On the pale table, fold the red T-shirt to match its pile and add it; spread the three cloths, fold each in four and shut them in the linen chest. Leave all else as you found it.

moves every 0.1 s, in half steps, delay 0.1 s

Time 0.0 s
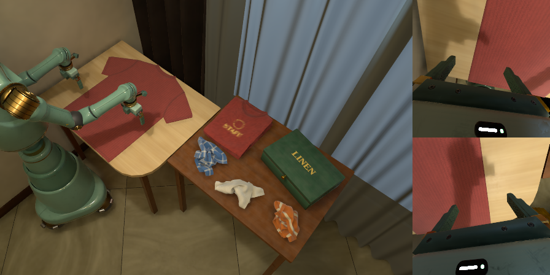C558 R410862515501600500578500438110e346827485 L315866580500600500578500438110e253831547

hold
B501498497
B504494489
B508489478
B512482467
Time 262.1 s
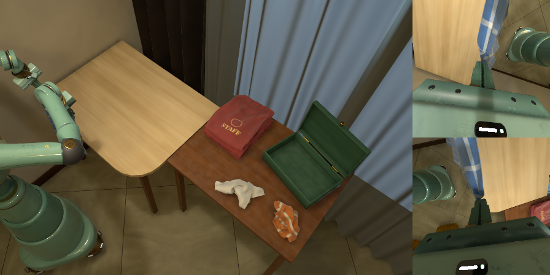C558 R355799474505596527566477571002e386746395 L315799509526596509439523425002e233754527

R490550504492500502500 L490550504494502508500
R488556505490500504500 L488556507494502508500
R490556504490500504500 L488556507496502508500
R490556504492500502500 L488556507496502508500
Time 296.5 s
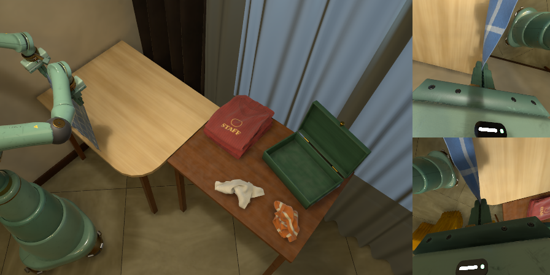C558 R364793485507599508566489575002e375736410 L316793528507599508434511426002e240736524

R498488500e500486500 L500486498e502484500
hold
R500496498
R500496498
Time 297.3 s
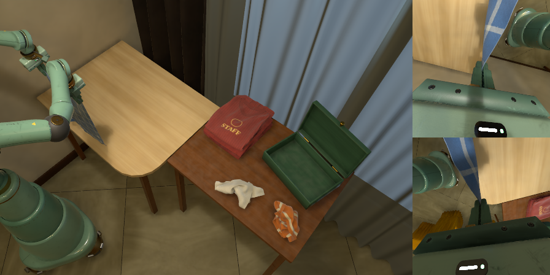C558 R364790485507599508566489575002e375732410 L316791527507599508434511426002e240732524

hold
hold
hold
hold
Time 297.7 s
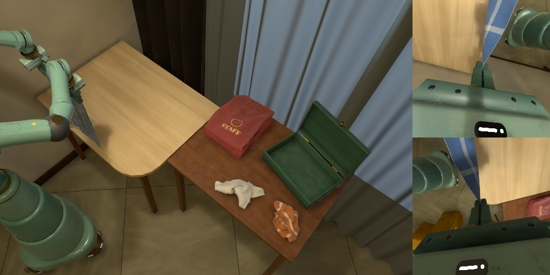C558 R364790485507599508566489575002e375732410 L316791527507599508434511426002e240732524

hold
hold
hold
hold
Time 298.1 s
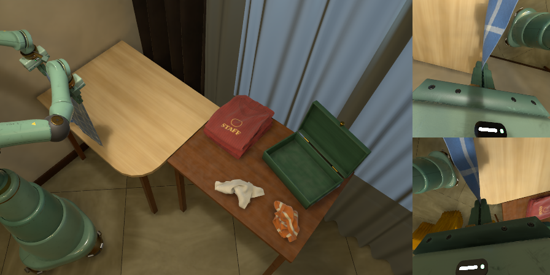C558 R364790485507599508566489575002e375732410 L316790527507599508434511426002e240732524

hold
hold
hold
hold
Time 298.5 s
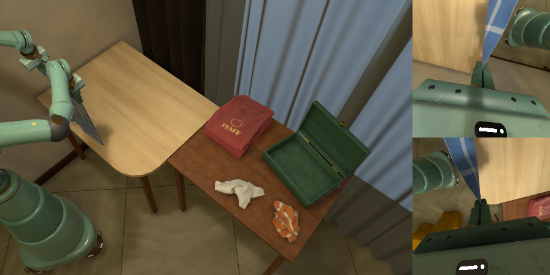C558 R364790485507599508566489575002e375732410 L316790527507599508434511426002e240732524

hold
hold
hold
hold
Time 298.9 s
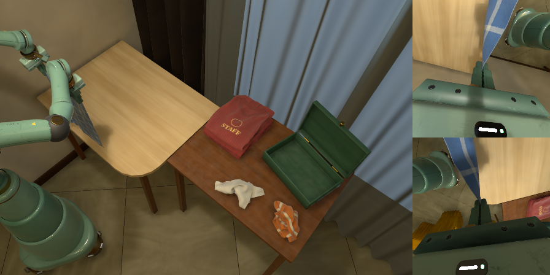C558 R364790485507599508566489575002e375732410 L316790527507599508434511426002e240732524

hold
hold
hold
hold
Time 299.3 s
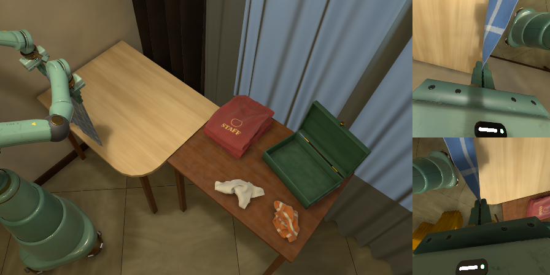C558 R364790485507599508566489575002e375732410 L316790527507599508434511426002e240732524

hold
hold
R494500492 L494500494
R487502485498500502500 L485502487498500502500
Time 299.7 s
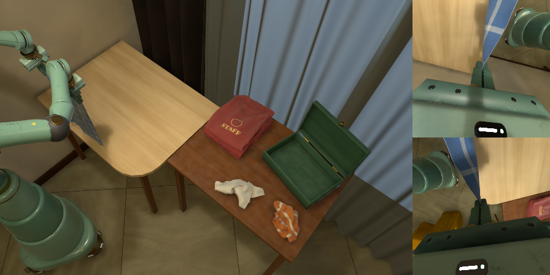C558 R364790485507599508566489575002e375732410 L316790527507599508434511426002e240732524

R479504475 L477504477
R473506469496500502500 L473506469498500502500
R472508465496500502500 L470508467496500504500
R472508465496500504500 L471508469
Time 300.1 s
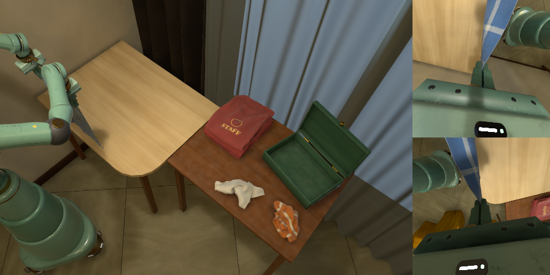C558 R360792479506600506566491575002e376733407 L311792522506600507434509426002e236732525

R479506473 L477506475
R485504483 L483502483498500502500
R492502490 L492502490
hold
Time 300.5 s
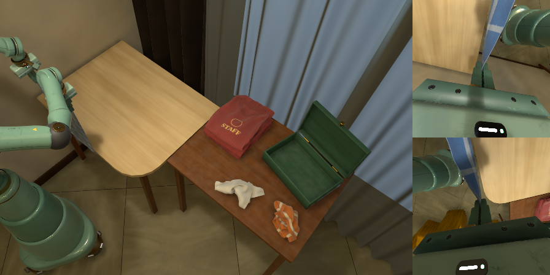C558 R355793474505600505566493575002e377734403 L307793518504600505434507425002e233733525

hold
hold
hold
R498504500e500502502 L498504498e500504502
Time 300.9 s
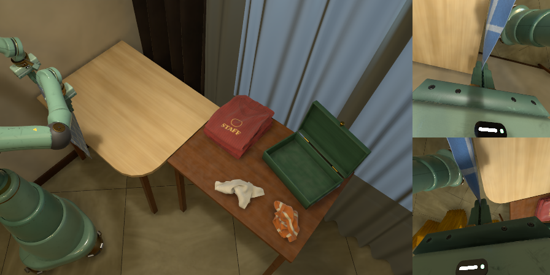C558 R355793474504600505566493575002e377734403 L307793518504600505434507425002e233733525

R498514500e502510504 L498514498e500512502
R500524500e504518502 L500524500e500520504
R500532500e504528502 L500532500e500528504
R500540498e502536502 L500540500e500536502
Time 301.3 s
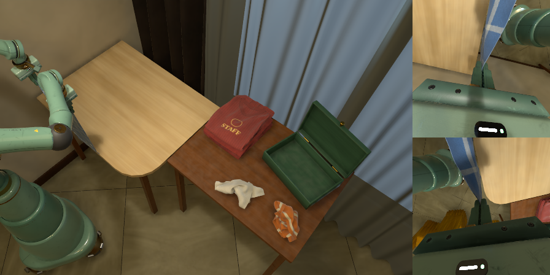C558 R355798474504600505566493575002e377738404 L307798518504600505434507425002e233737525

R500548498e500540502 L500548500e500540500
R500548500e500540502 L500548500e502540500
R500542500e502538502 L500542498e500538502
R500542500e502538502 L500542500e500540502
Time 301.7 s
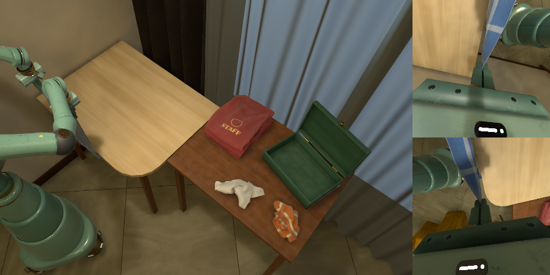C558 R355809474504600505566493575002e378747404 L307809517504600505434507425002e233746526

R498542498e502538502 L500542500e500540502
R498542498e502540502 L498542498e500540502
R500542498e502540502 L498542498e500540502
R500540500e502540502 L498540500e500540502
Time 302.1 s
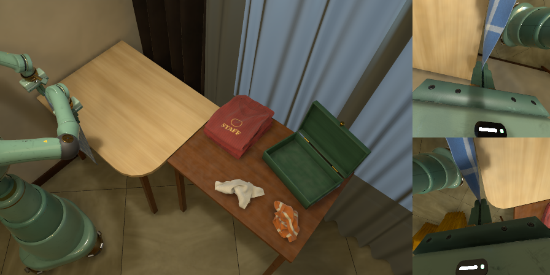C558 R355818474504600505566493575002e378755404 L307818517504600505434507425002e233755526

R500540500e502540502 L500540500e500540502
R500540500e502540502 L500540500e500540502
R500540500e502538502 L500542500e500540502
R500540498e502538502 L500540498e500538502
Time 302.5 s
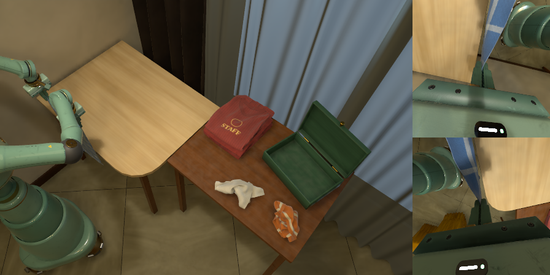C558 R355827474504600505566493575002e378764404 L307827518504600505434507425002e233764526

R500538498e502536502 L500536498e500536504
R500536498e504536502 L500536500e500536504
R500538500e502538504 L498538500e500538504
R498540500e502540504 L498540500e500540504
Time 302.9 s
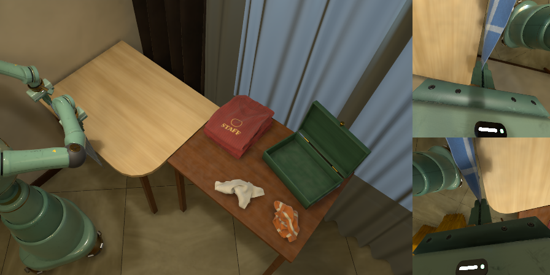C558 R355834474505600505566493575002e379770405 L307835518504600505434507425002e234770527

R498544498e502542504 L500542500e500542504
R500542498e504540502 L500542498e502542504
R500538500e504538504 L500540498e500540504
R500540500e504538504 L500540500e500540504
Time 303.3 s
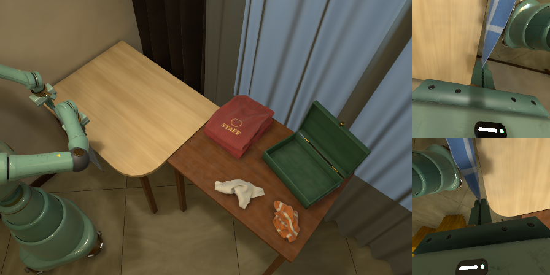C558 R355844474504600505566493575002e380779405 L307844517504600505434507425002e234779528

R500540500e504538504 L498540500e500538506
R500538498e506538504 L498538498e500538506
R498536498e506538504 L500534498e502538508
R498528498e508532504 L500526500e502532508
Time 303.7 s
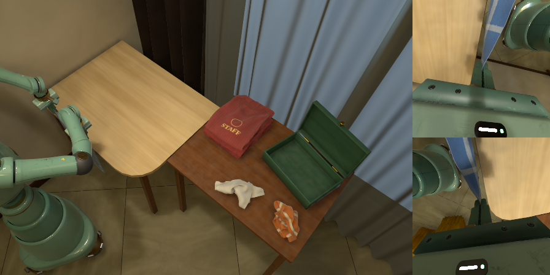C558 R355852474504600505566493575002e381787406 L306852517504600505434507425002e234787529

R500516500e506520504 L500518500e502520506
R500506500e502506504 L500508500e502508504
hold
hold
